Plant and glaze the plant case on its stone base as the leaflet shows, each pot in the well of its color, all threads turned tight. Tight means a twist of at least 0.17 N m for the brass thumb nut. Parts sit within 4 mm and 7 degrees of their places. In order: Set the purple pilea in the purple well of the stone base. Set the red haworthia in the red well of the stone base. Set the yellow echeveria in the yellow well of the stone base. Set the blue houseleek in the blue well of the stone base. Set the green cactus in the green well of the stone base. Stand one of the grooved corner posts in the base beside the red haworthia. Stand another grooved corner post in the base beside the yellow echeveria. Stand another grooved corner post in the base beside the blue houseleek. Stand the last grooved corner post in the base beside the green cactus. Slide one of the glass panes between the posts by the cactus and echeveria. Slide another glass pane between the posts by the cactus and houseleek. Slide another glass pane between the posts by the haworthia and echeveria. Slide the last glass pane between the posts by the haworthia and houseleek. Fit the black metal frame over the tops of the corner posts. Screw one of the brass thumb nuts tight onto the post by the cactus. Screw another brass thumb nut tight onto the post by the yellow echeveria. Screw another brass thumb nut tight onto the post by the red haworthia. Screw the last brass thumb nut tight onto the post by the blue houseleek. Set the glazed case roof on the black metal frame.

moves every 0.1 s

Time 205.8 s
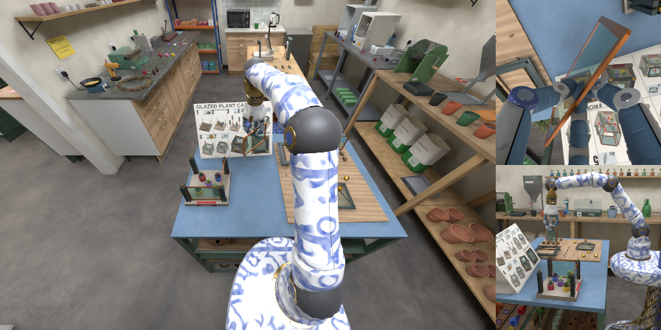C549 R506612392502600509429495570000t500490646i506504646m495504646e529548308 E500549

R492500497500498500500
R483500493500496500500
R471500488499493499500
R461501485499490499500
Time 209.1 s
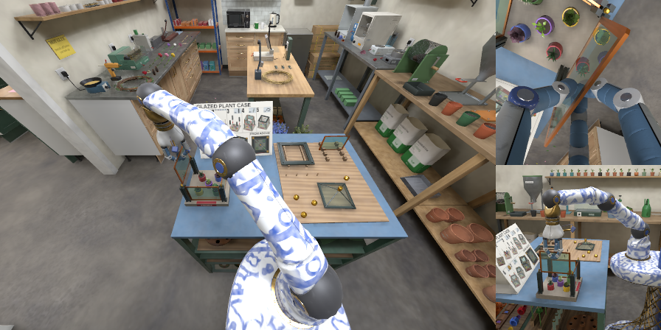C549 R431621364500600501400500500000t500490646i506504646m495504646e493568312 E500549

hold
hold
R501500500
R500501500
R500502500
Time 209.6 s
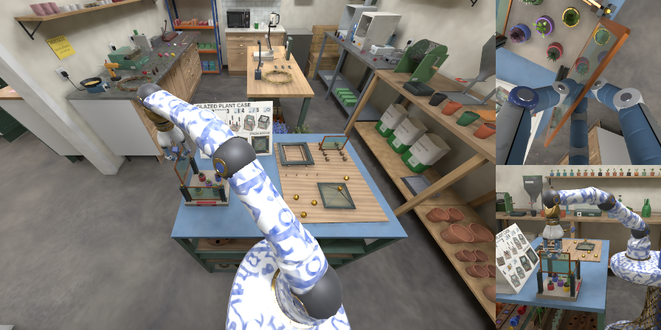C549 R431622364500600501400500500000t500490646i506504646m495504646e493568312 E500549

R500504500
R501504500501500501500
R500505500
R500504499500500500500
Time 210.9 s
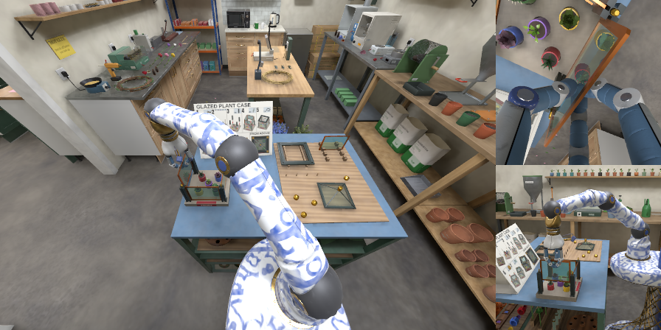C549 R431634364500600501400500500000t500490646i506504646m495504646e494568313 E500549

R500528500
R500528500
R500527500
R500521500
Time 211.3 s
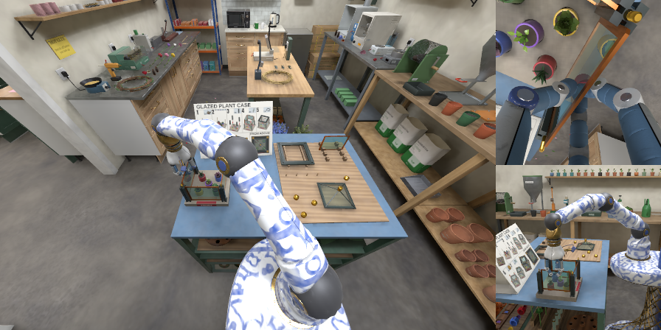C549 R431645364500600501400500500000t500490646i506504646m495504646e494570314 E500549

R500514500
R500506500
hold
hold
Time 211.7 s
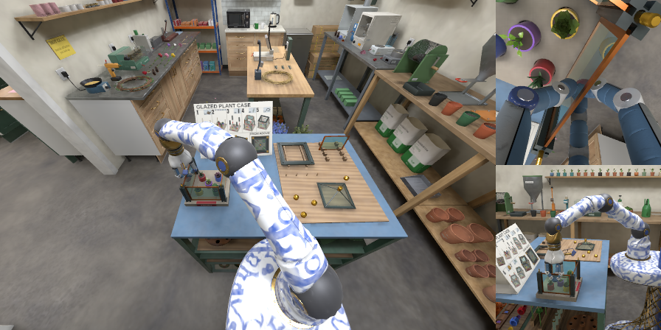C549 R431650365500600501400500500000t500490646i506504646m495504646e494570315 E500549

Rt500508496i490494494m510494494
Rt500501500i499500500m501500500
R500500500t500499500i501500500m499500500
R500498500t500498500i501501500m499501500
R500491500t500498499i502500499m498500499
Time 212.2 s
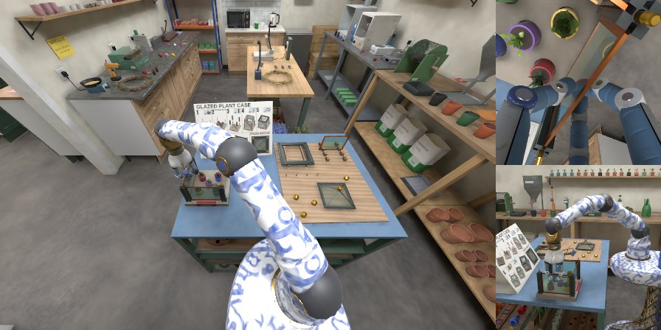C549 R431649365500600501400500500004t500488647i508505647m494505647e494570315 E500549

R500481500t500498499i502501499m498501499
R502469500500502500500t500492500i507504500m491504500
R506463502500504500500
R518465507501507500500t500496500i506504501m492504501
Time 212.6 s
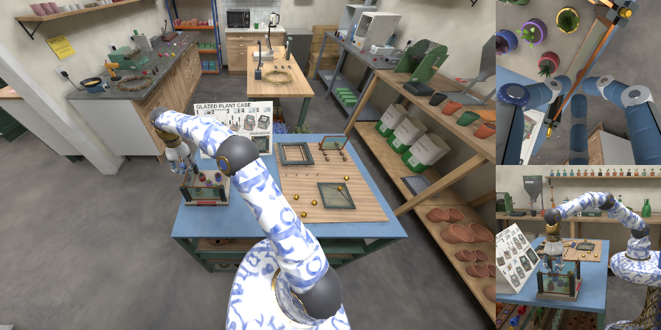C549 R431640365500600501400500502013t500483646i511507646m489507646e495567313 E500549

R530472513502510500500
R540482517502512500500t500501500m498501500
R546490520501514500500i501500500
R549496521502515500500
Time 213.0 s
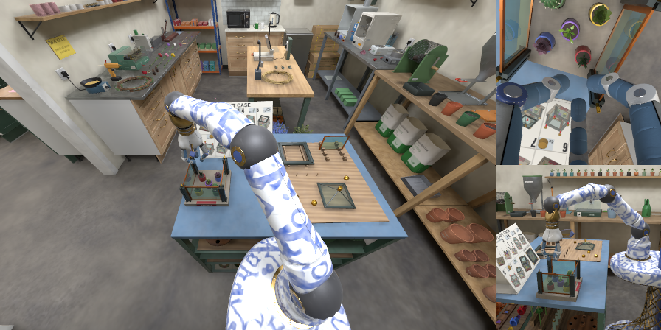C549 R448629372500600504402499521022t500481647i516510647m484510647e505559312 E500549

R549501521502516501500
R549504521502517501500
R549505522502517501500
R549506521503517501500
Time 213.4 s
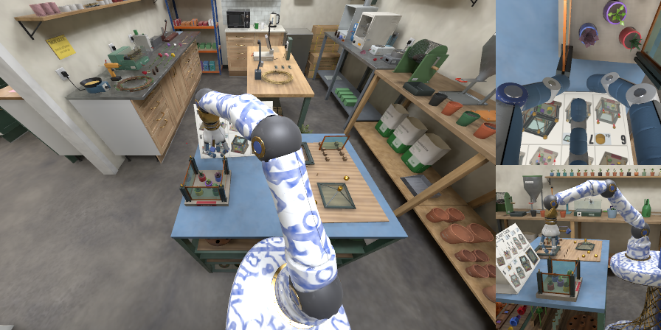C549 R469630382499600507410496544022t500481647i516509647m484510647e515554311 E500549

R549506521503516501500
R549506521502515501500
R548506521502514501500
R544507519502512501500
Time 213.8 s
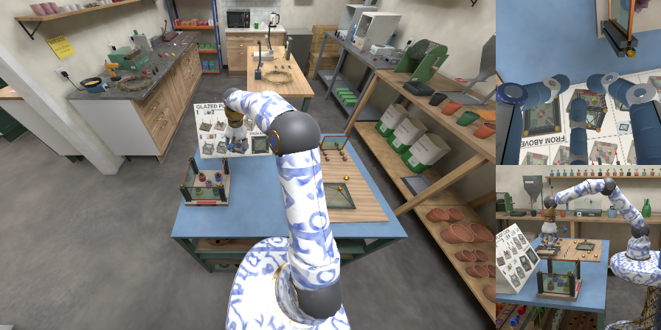C549 R490633391499599511423493563022t500481647i516509647m484510647e523552312 E500549

R537508516501510501500
R525510511501506500500
R513510506501503500500
R504506501
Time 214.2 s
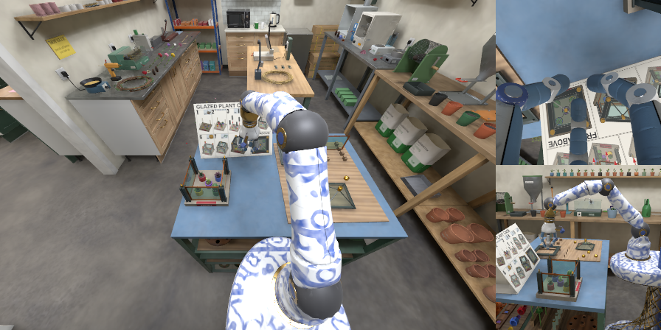C549 R501637396499599512430491570022t500481647i516509647m484510647e527553314 E500549

R501502500500501500500
hold
hold
B500499500
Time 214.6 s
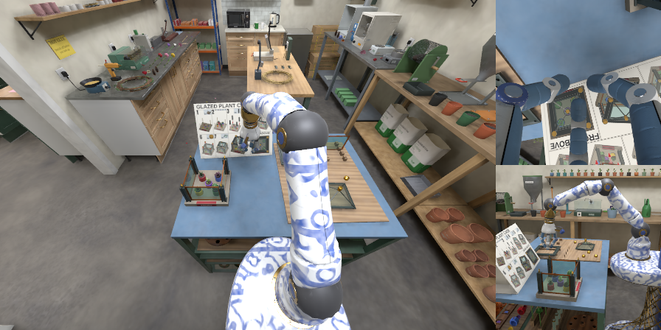C549 R502638397500599512430491571022t500481647i516509647m484510647e527553314 E500549

B501493500
B502482500
B503469500
B504457500
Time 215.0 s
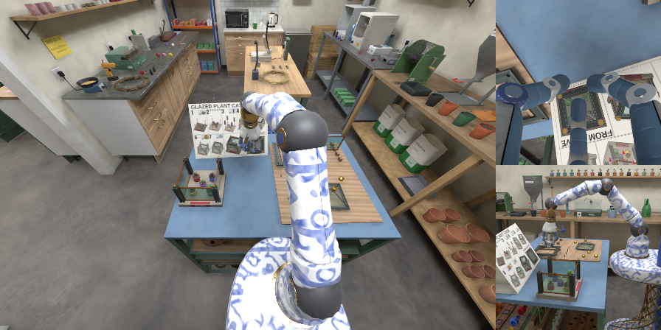C549 R502638397500599512430491571022t500481647i516509647m484510647e525553314 E500549

B505449500
B506444500
B506443501
B506444501
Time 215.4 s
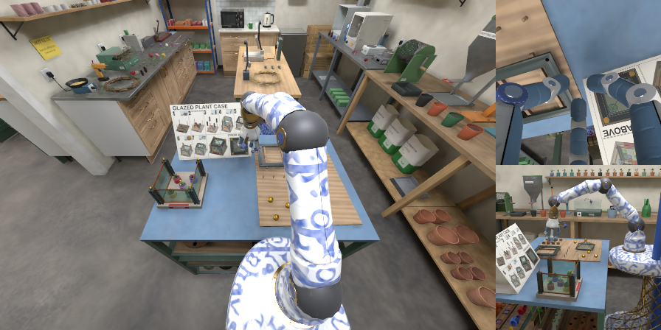C549 R502638397499599512430491571022t500481647i516509647m484510647e523553314 E500549

B506450500
B505457500
B503468500
B502480500
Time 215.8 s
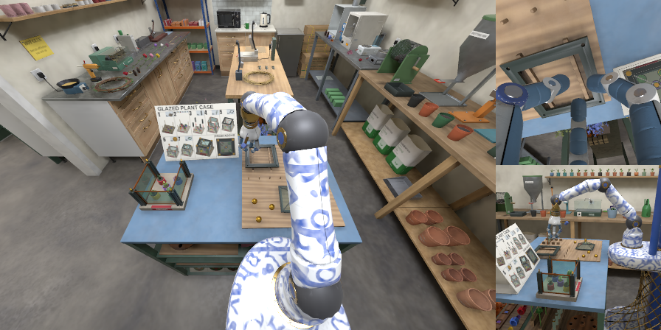C549 R501638397499599512430491571022t500481647i516509647m484510647e525553314 E500549

hold
hold
hold
hold
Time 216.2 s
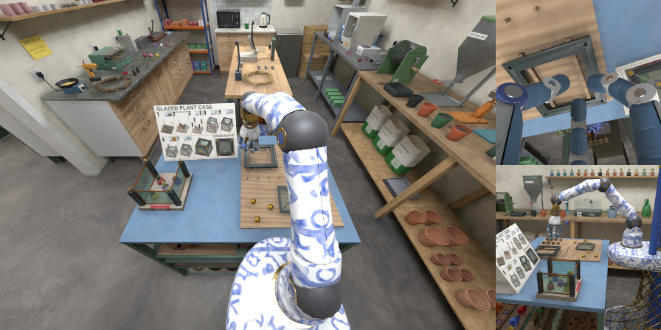C549 R502638397500599512430491571022t500481647i516509647m484510647e527553314 E500549

hold
hold
R508500503500502500500
R518499508501504500500
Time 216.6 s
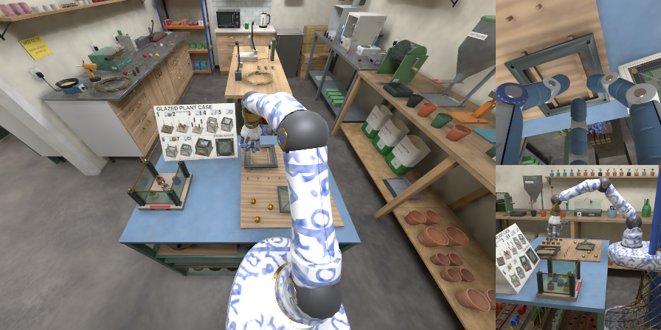C549 R504638398500599512432491572022t500481647i516509647m484510647e527554315 E500549

R530499513501506501500
R539499517502509502500
R545499520502512502500
R547499520502514502500
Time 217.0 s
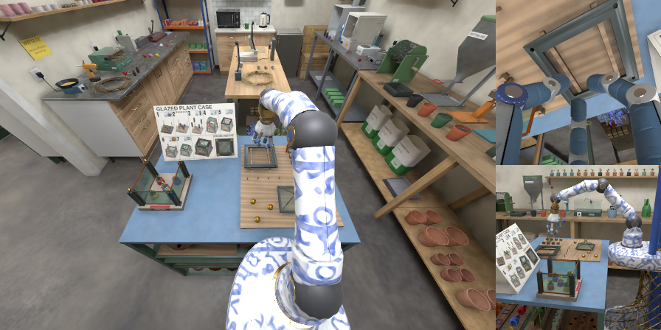C549 R521637405499599515443488581022t500481647i516509647m484510647e533555317 E500549

R547500520503515502500
R548499521503516502500
R547499521503516503500
R548499521503517503500
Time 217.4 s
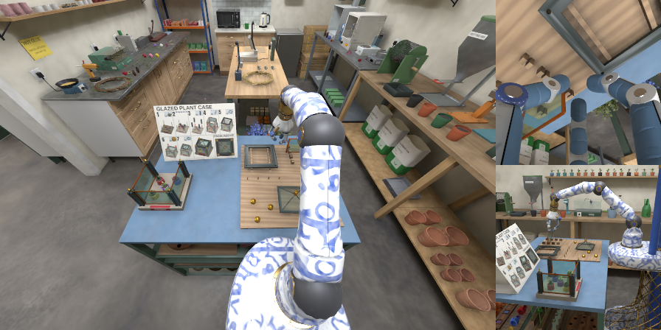C549 R539637414499598518462483591022t500481647i516509647m484510647e540560322 E500549

R548499521503516503500
R547499521503515503500
R547500521503514503500
R545500520503513502500
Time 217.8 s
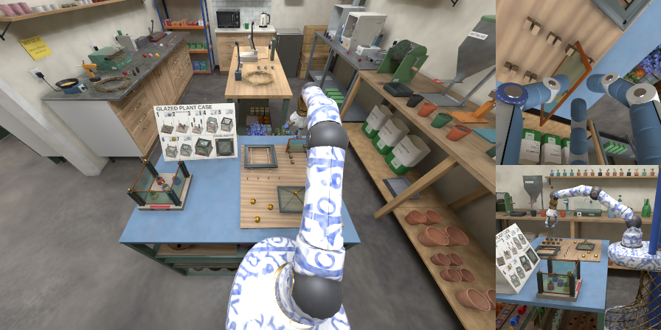C549 R562637424499598522487478597022t500481647i516509647m484510647e549569329 E500549

R538503516502510502500
R529506512502507501500
R517509508502504501500
R507510503
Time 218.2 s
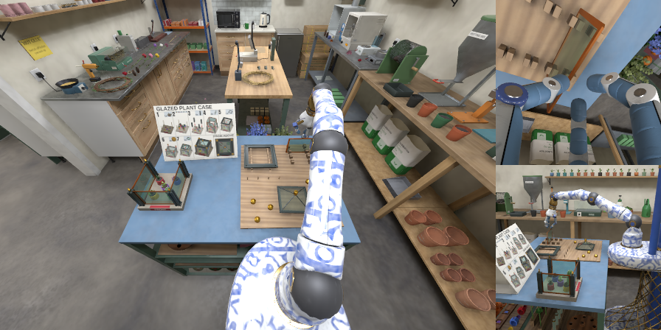C549 R572640429499597524496476597022t500481647i516509647m484510647e555579334 E500549

R502507501
hold
R500500500
hold
R500501500
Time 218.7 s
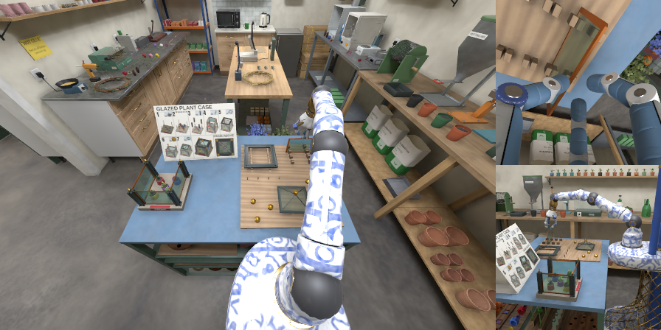C549 R573641429499597525496475597022t500481647i516509647m484510647e555580334 E500549

R502506501
R503513503
R503521503
R502525501
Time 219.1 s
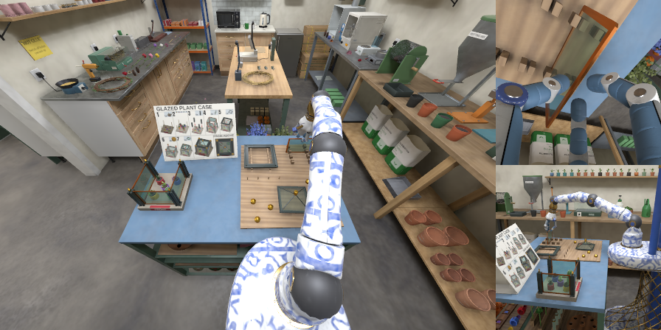C549 R574648430499597524496476597022t500481647i516509647m484510647e556582335 E500549

R501520500
R500514500
R500507500
hold
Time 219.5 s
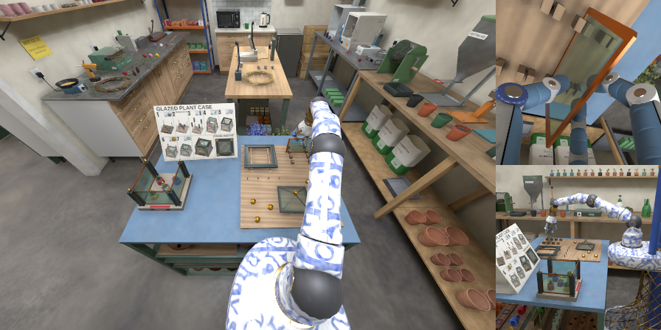C549 R574653430499597524496476597022t500481647i516509647m484510647e556583335 E500549

hold
R500500500
hold
Rt500505500i496498500m504497500
hold
Rt500505500i496498500m504497500
Rt500505500i496497500m505497500
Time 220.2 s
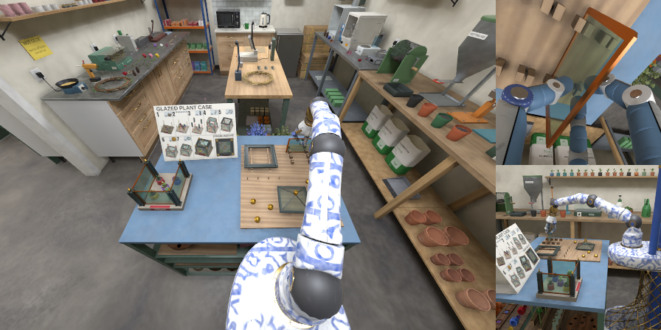C549 R574653430499597524496476597014t500486647i513508647m487507647e556583335 E500549

Rt500505500i496497500m505498500
Rt500505500i496497500m505498500
Rt500500499i495497500m505497500
Ri494497499m505496499
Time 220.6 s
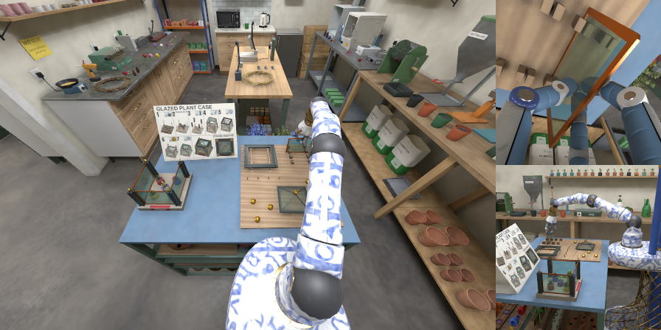C549 R574653430499597524496476597006t500489647i510506648m491506647e556583335 E500549

Ri494496499m505496499
Rt500506498i495497496m505496496
Rt500513495i488493491m512493491
Rt500518491i482490485m519489485
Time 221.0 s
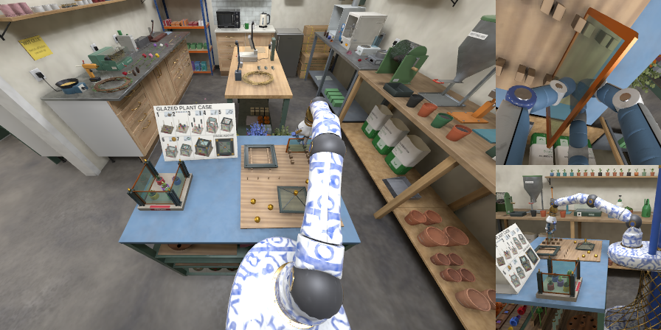C549 R574653430499597524496476597002t500489647i506504646m494504646e556584335 E500549

R500496500t500518490i481489485m519489485
R500490500t500517491i482489486
R499482499500499499500
R498473499500496499500
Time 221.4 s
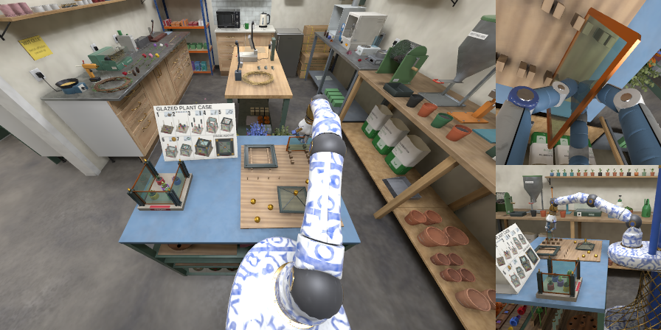C549 R574650430499597524496476597000t500490646i506504646m495504646e556583335 E500549

R491467497499491498500m518488486
R480465493499484496500
R469467488499477495500i482489487
R462471485498473494500
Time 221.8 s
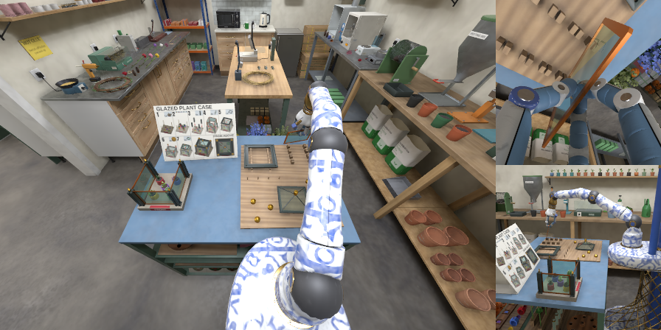C549 R568637427499597523477477595000t500490647i506504645m495504645e552575332 E500549

R459477484498471494500
R456480484498469494500
R457482483497468493500
R457483484497467494500
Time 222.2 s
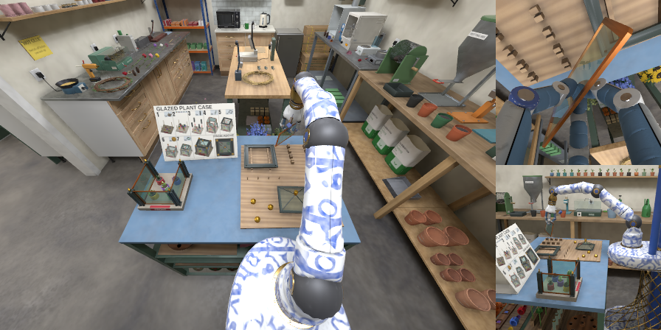C549 R550628421499598521437483576000t500490647i506504645m495504645e545564326 E500549

R456483484497467494500
R457483483498468494500
R456483483498469495500
R456483483498470496500
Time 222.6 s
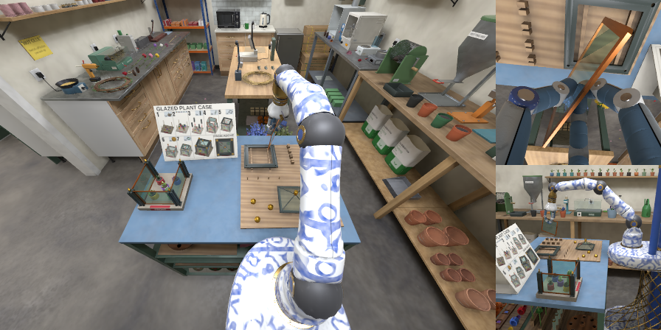C549 R529620412499599517405494532000t500490647i506504645m495504645e539558321 E500549

R458484484498474496500
R463485486498479497500
R471488489498485498500
R481492493499491499500
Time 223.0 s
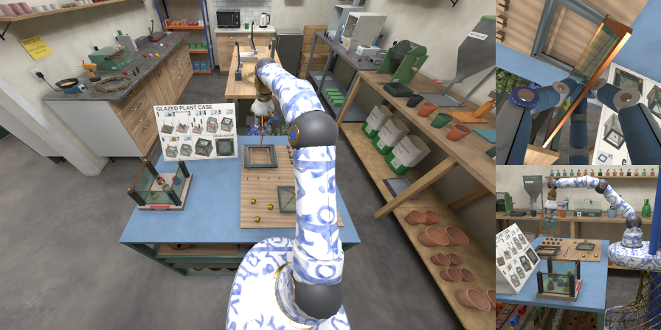C549 R513614406500599514400500500000t500490647i506504645m495504645e533556318 E500549

R489495496500495500500
R496498498
hold
R500500500
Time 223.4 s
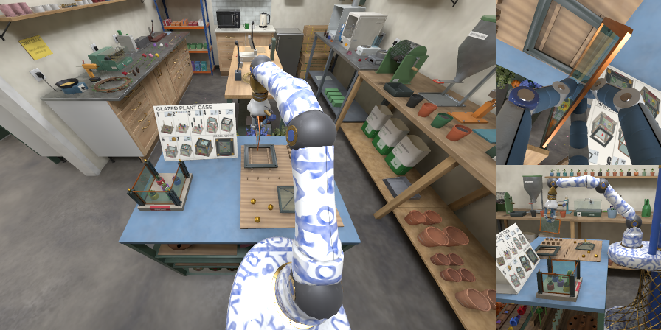C549 R510613405499599514400500496000t500490647i506504645m495504645e532555317 E500549

hold
B500502500
B500509500
B499519500
B499529500
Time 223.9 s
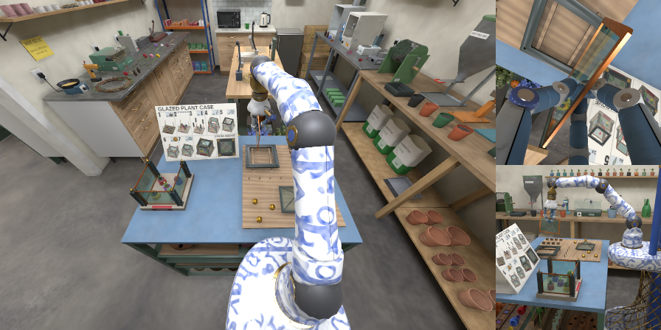C549 R510613405499599514400499496000t500490647i506504645m495504645e532556317 E500549

B499536500
B499541500
B498545500
B498547500
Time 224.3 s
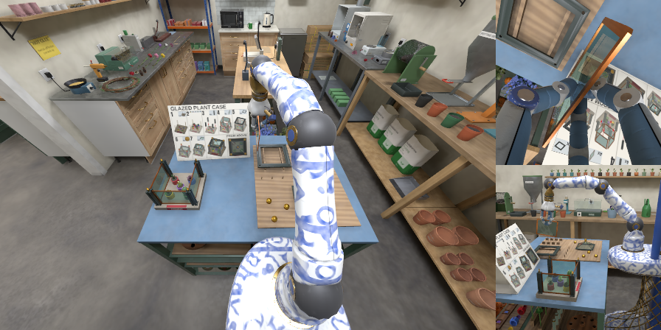C549 R510613405499599514400500496000t500490647i506504645m495504645e532555317 E500549

B499547500
B499543500
B499537500
B499529500
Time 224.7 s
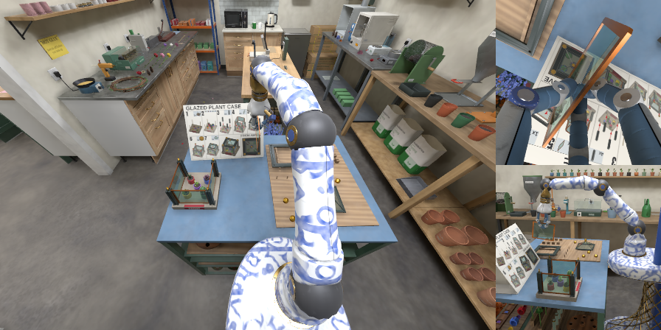C549 R510613405499599514400500496000t500490647i506504645m495504645e533555318 E500549

B499521500
B499512500
hold
hold
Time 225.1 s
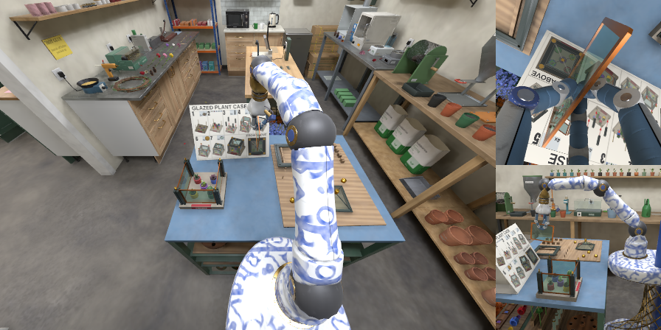C549 R510613405499599514400500496000t500490647i506504645m495504645e533555318 E500549

hold
hold
hold
R493499497500497500500
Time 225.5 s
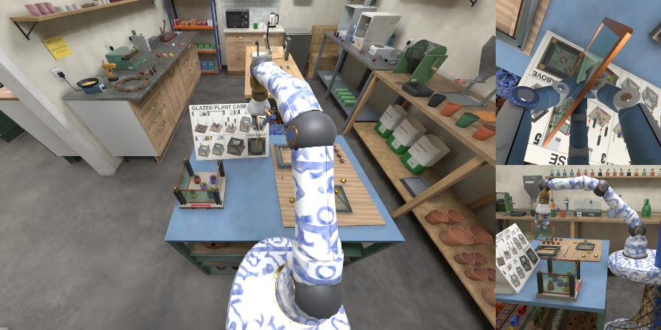C549 R510613405499599514400500496000t500490647i506504645m495504645e532555318 E500549

R484499494500492499500
R472499489499485498500
R463498486499479497500
R458498484498473496500
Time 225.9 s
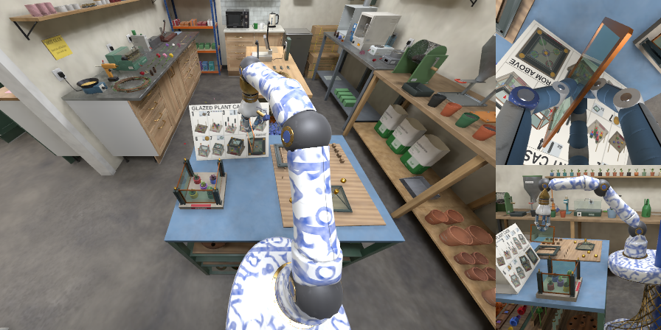C549 R499612401499599513403502475000t500490647i506504645m495504645e529555316 E500549

R457498483498470496500
R457499484498468497500
R459499484498468497500
R461498485498468498500
